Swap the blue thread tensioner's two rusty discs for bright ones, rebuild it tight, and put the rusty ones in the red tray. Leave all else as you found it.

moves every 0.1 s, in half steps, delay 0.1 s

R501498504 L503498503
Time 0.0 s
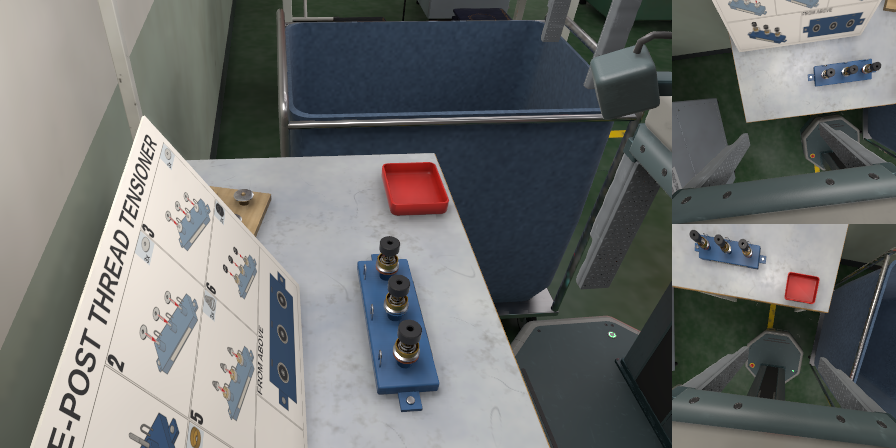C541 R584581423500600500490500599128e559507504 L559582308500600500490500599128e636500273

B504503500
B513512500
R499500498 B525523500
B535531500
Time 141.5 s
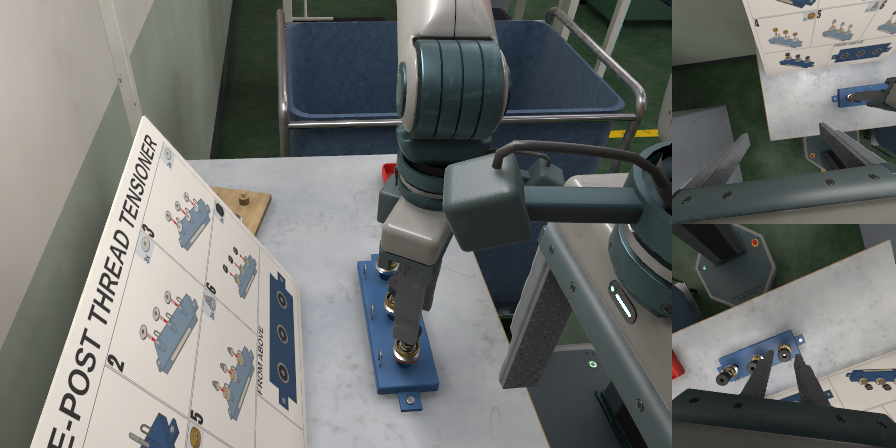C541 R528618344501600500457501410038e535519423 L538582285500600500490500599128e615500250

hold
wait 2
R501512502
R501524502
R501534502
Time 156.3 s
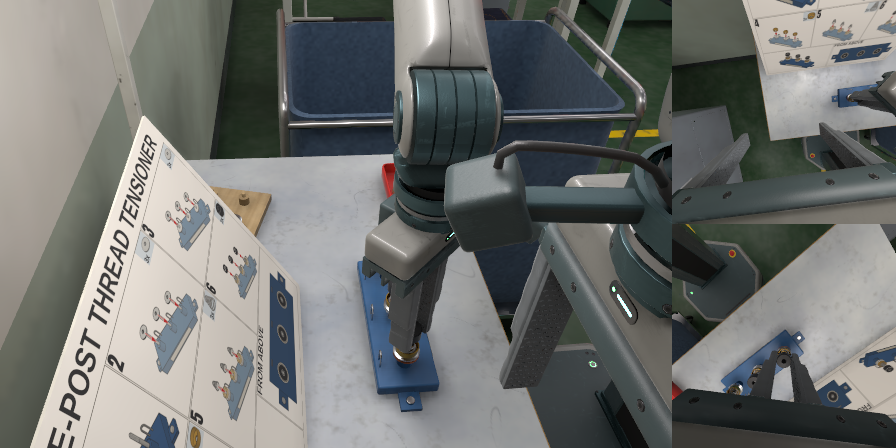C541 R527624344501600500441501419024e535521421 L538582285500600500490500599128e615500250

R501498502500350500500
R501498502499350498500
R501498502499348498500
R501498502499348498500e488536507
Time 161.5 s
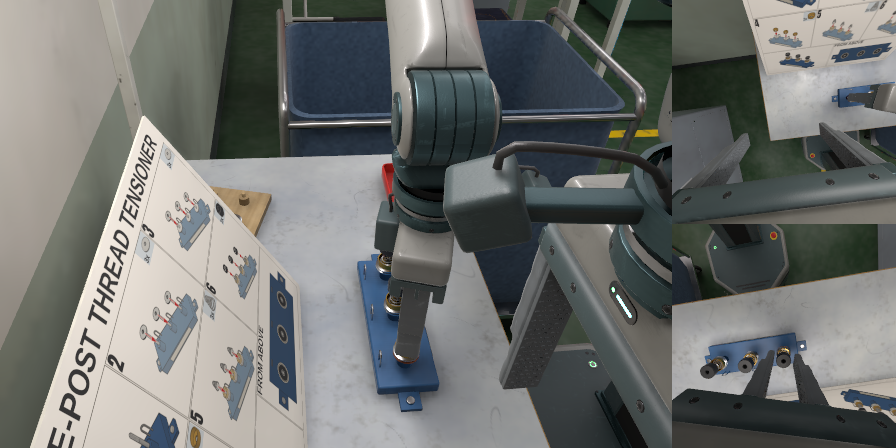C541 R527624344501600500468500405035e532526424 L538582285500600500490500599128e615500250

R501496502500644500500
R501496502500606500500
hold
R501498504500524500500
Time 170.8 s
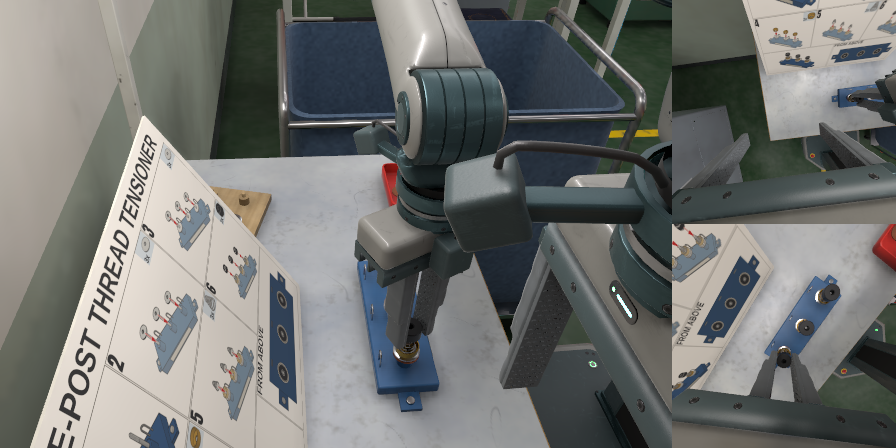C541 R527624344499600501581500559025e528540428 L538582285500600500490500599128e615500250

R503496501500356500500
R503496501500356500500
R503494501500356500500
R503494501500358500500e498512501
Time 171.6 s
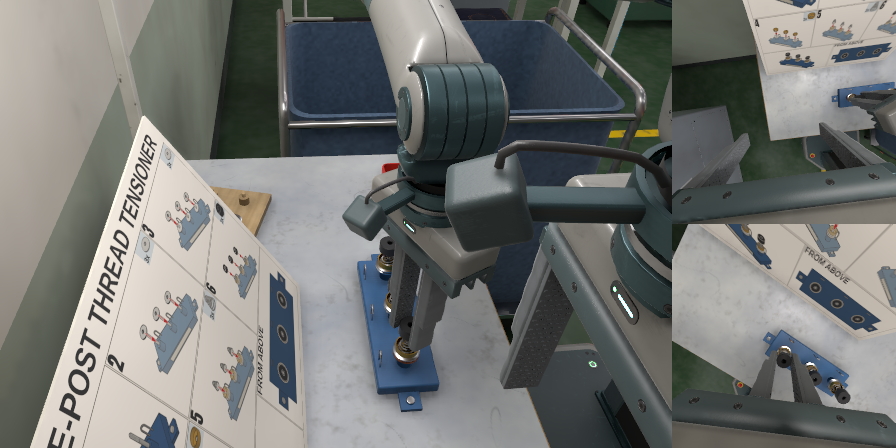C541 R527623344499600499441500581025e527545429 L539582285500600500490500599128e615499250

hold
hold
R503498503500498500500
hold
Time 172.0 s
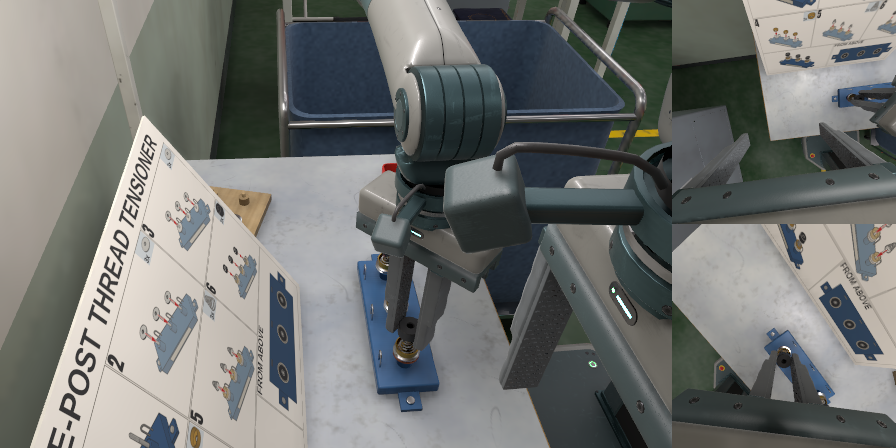C541 R527623344500600499423500564025e526546429 L538582285500600500490500599128e615499250

hold
R501478502
R498460505
R477450529500506500500
R453454555500512500500
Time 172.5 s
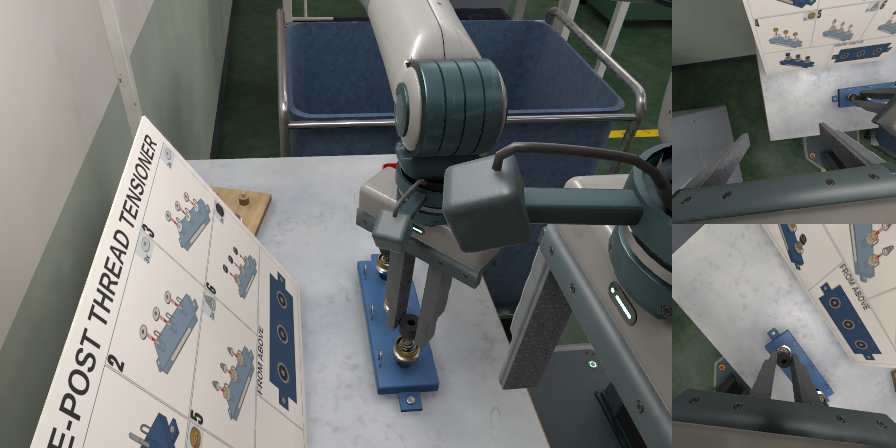C541 R527621344500600499423500564025e527545429 L538582285500600500490500599128e615499250

R429466582500518500500
R416478596500520500500
R410486603500520500500
R408492603500520500500
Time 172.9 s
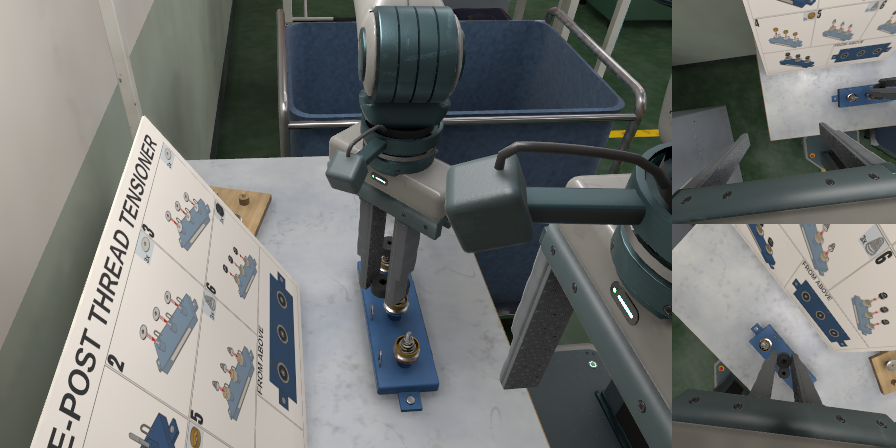C541 R518615354500600499428500570025e525542440 L538582285500600500490500599128e615499250

R408494603502520499500
R408498603503520501500e497502579
R408500603503520501500e499502574
R407502606501522502500e499504569
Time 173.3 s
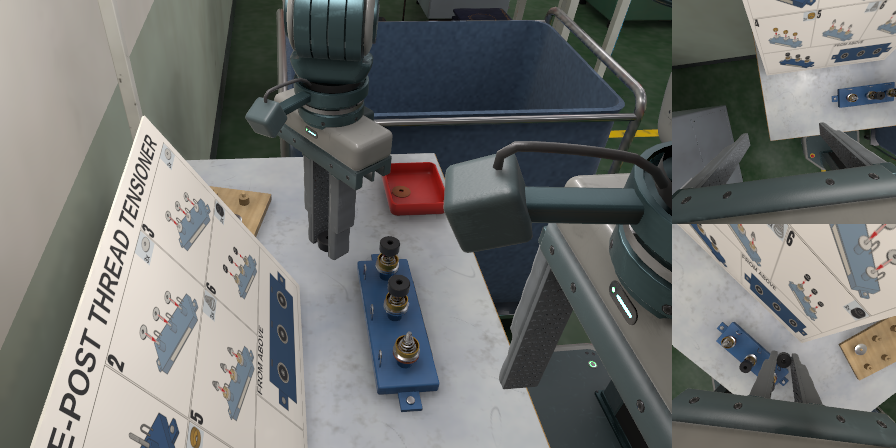C541 R503614371500600500436501577025e524542454 L538582285500600500490500599128e615500250

R407504606500522500500e501506562
R407506606500522500500e501512558
R408508603500520500500
R408512603501520502500
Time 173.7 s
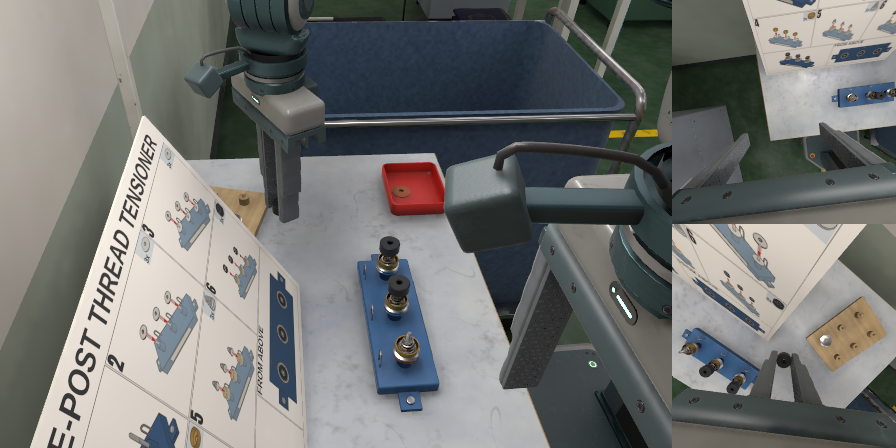C541 R488615387500600500446500584025e524543465 L538582285500600500490500599128e615500250

R410518603501520502500
R410522603501520502500
R413530599501520502500
R417536595501520502500
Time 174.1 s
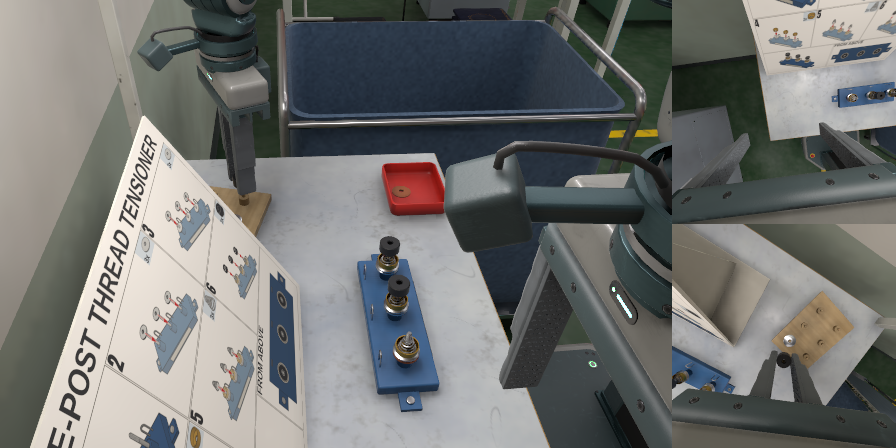C541 R474618403501600500456501590025e524546472 L538582285500600500490500599128e615500250

R434546578501518502500
R452552558501514502500
R471548535501510502500
R486538519
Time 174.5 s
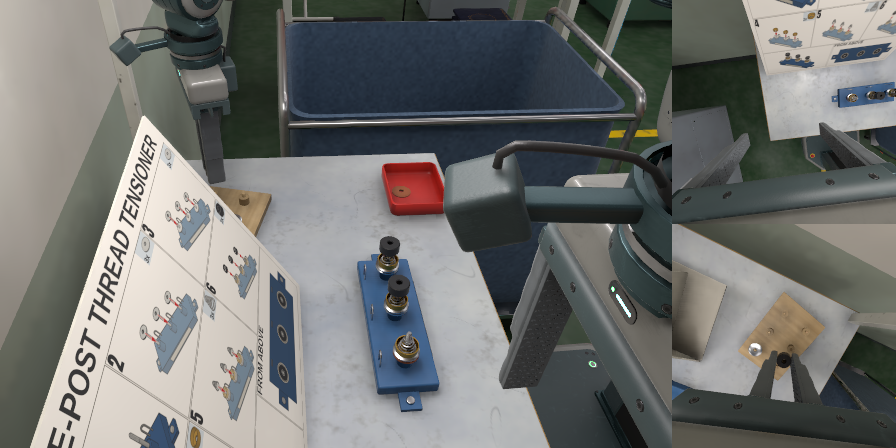C541 R462625417501600500465500594025e524551475 L538582285500600500490500599128e615500250

R497524508
hold
hold
hold
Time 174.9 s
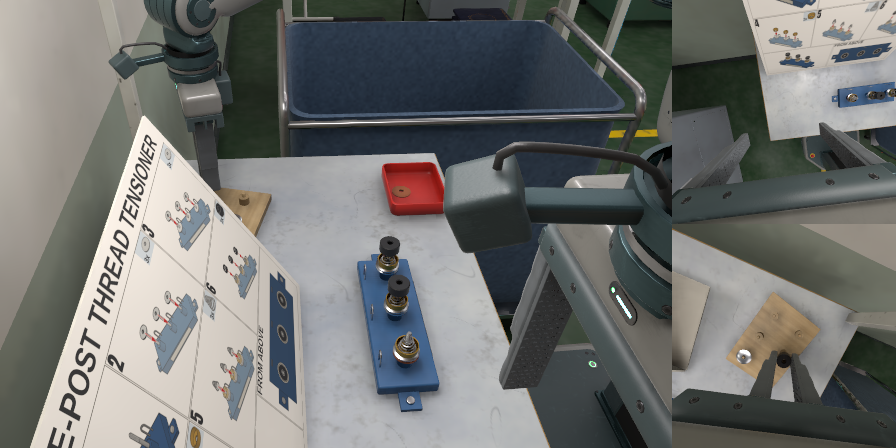C541 R460630419500600500467500594025e524554475 L538582285500600500490500599128e615500250

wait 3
R503500501
R503504501
R503508501
R503512501
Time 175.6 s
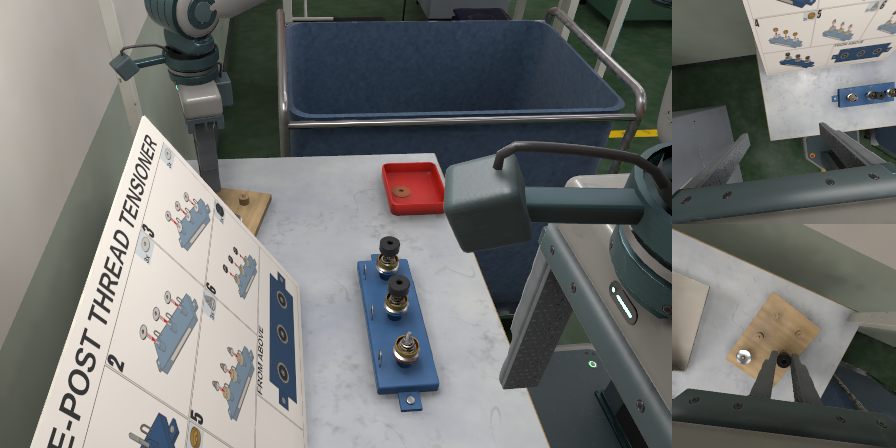C541 R460631419500600500467500594025e524554475 L538582285500600500490500599128e615500250

R503512501
R503512501
R503510501
hold
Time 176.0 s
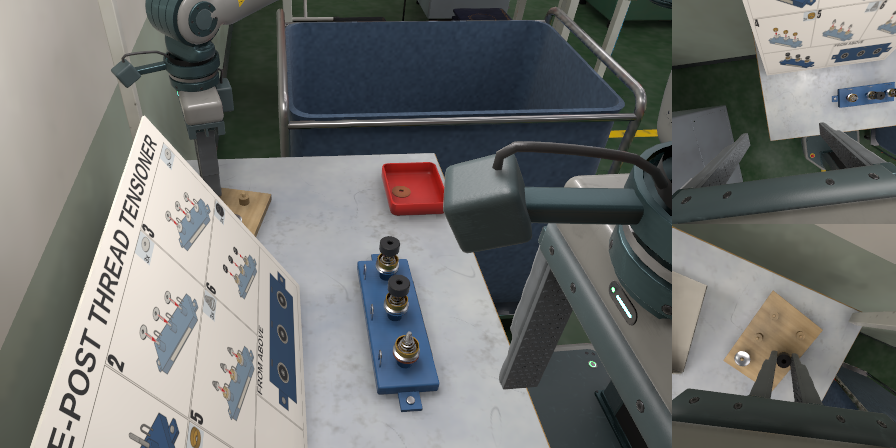C541 R460633419500600500467500594025e524555475 L538582285500600500490500599128e615500250

hold
hold
hold
R501498504500500500515
hold
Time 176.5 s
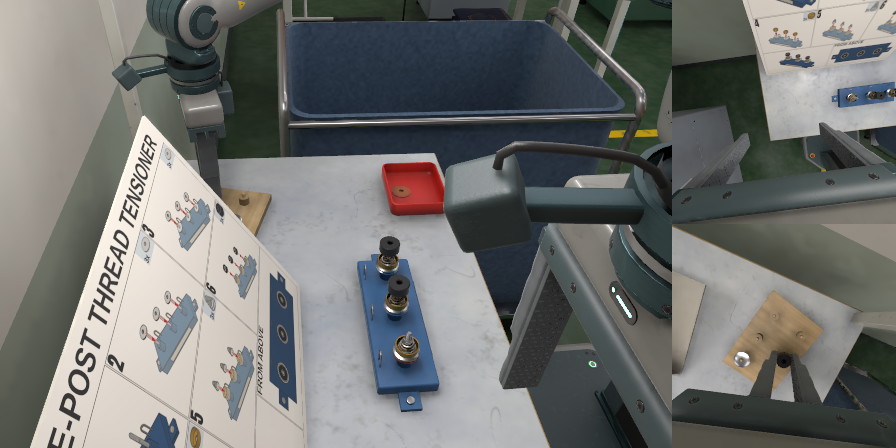C541 R460634419500600500467500594025e524556475 L538582285500600500490500599128e615500250

hold
R503498501
R503490501
R503474501
R514454492
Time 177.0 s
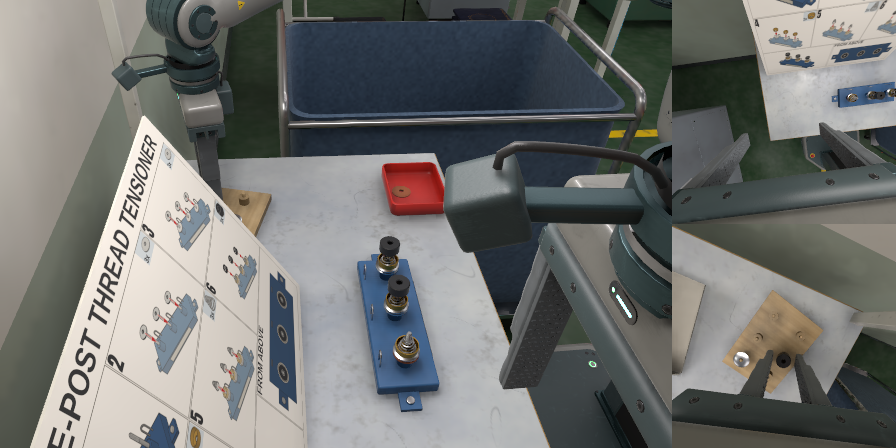C541 R460633419500600500467500594040e524556475 L538582285500600500490500599128e615500250

R533434476500504500500
R561430454500506500500
R586434434500508500500e503454497
R601448419500508500500e501458487
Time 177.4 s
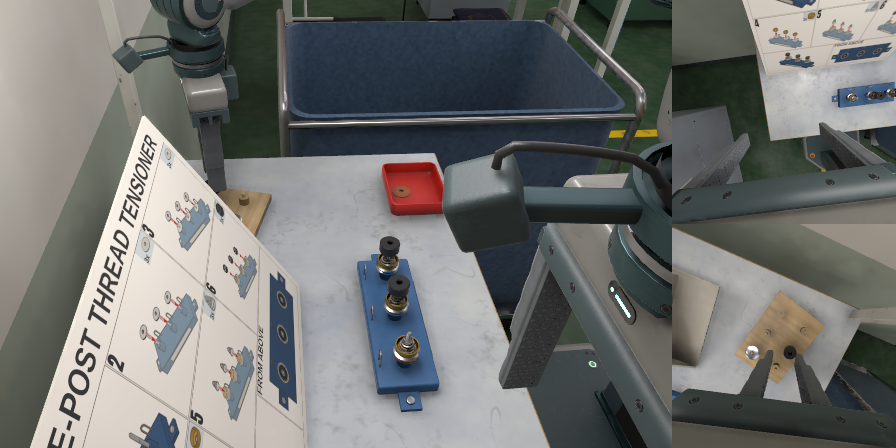C541 R464625415500600500469500595040e525551476 L538582285500600500490500599128e615500250

R608460410500510500500
R610472403499510498500
R611478400499510498500
R609484396499510498500
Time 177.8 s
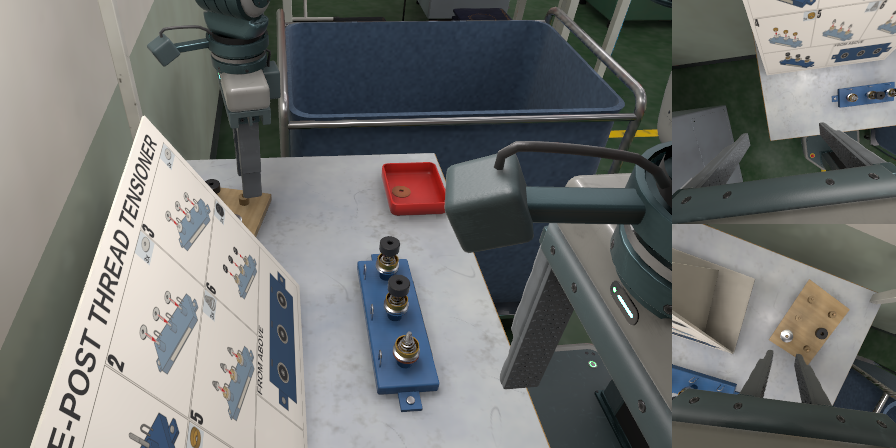C541 R480618401499600501474499596040e525544474 L538582285500600500490500599128e615500250

R607486395499510498500
R606490393499508498500
R605492391499508498500
R603496390499508498500e501492411
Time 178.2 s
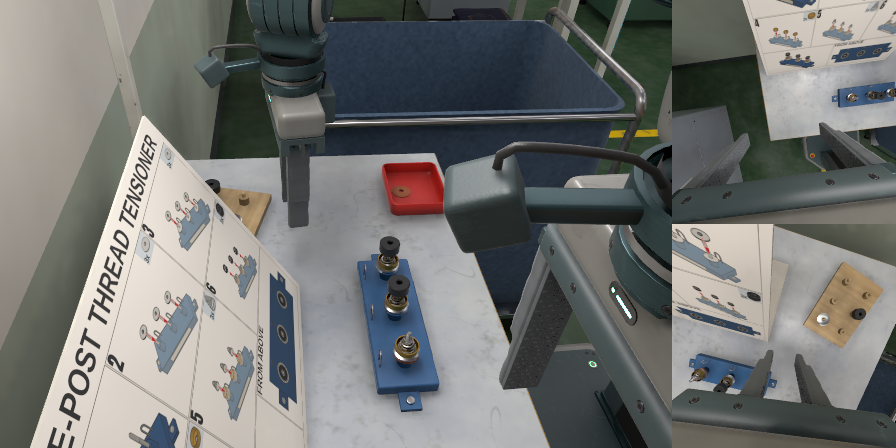C541 R496616384499600501479499598040e524542464 L538582285500600500490500599128e615500250

R600498389499510498500e505492403
R599504387498510501500e508494396
R597508386500510500500
R592516386498510501500
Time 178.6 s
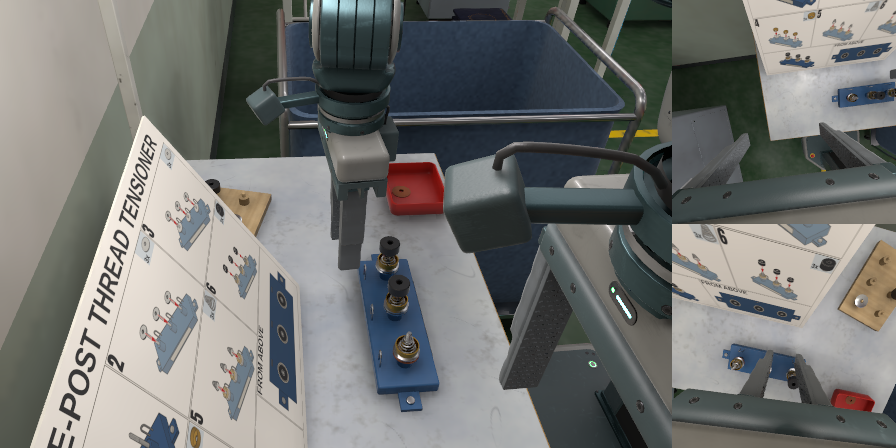C541 R512616365500600501484499599040e524540449 L538582285500600500490500599128e615500250

R585526389497510499500
R568544411
R544564444
R521570477500502500500
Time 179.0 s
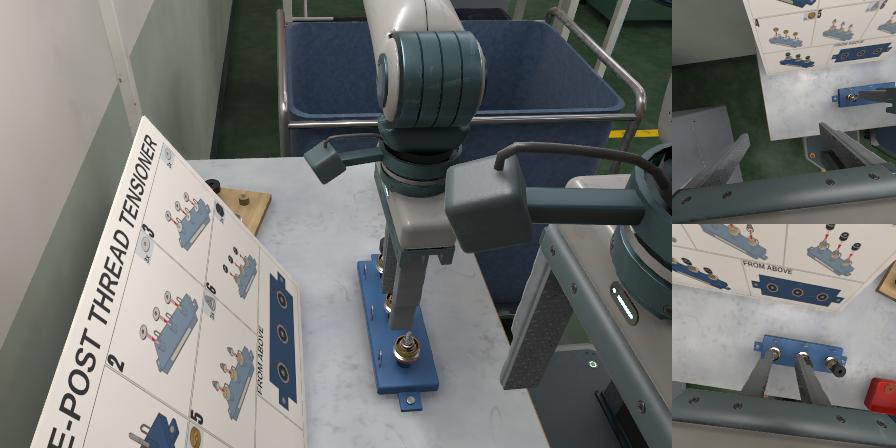C541 R525620347500600500489500599040e526542432 L538582285500600500490500599128e615500250

R509562494
R504544500
hold
hold
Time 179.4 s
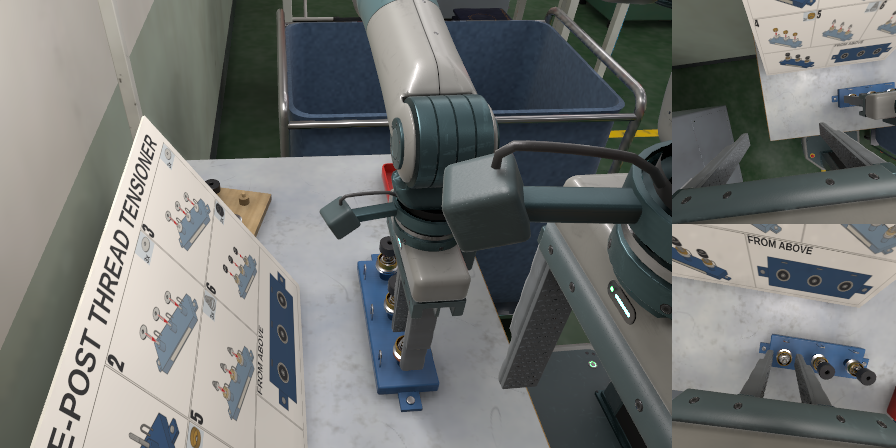C541 R527630344500600501490499599040e527548428 L538582285500600500490500599128e615500250

hold
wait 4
R501498504
R500498504
hold
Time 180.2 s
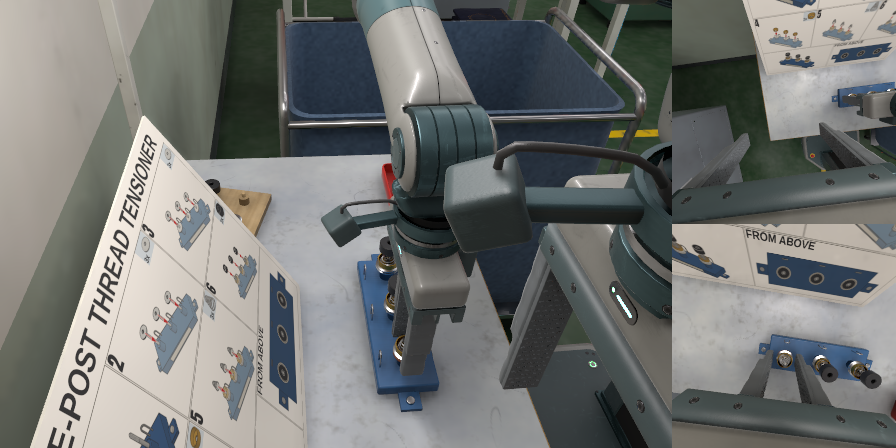C541 R527631344500600501490499599040e527549428 L538582285500600500490500599128e615500250

hold
hold
R503500501500500500460
hold
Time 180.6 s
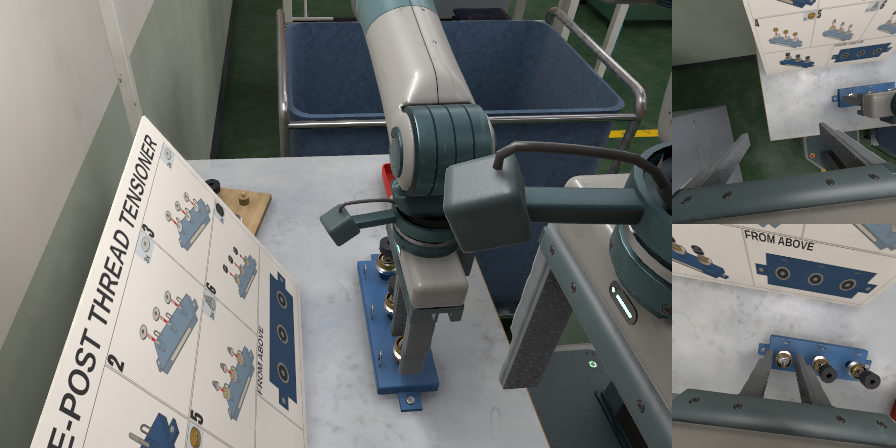C541 R527631344500600501490499599039e527549428 L538582285500600500490500599128e615500250

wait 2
R501496504
R501484504
R501470504
R501452502
